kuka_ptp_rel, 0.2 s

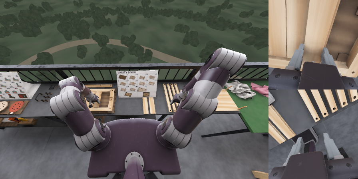R joints 35 40 2 132 5 5 -21, 303 -359 195, 1 0 -100, -33 -94 0, 53. L joints 30 43 58 59 5 17 -36, 402 380 53, 5 0 -100, -2 -100 0, 47. Torso joints 826. Base. Camera 11 -2 908, 53 -1 -85, -3 -100 0

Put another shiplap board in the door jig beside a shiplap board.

L: PTP_REL {A1 0.00, A2 0.58, A3 -0.25, A4 -0.14, A5 -0.78, A6 0.16, A7 0.76}
L: GRIP(37.2)
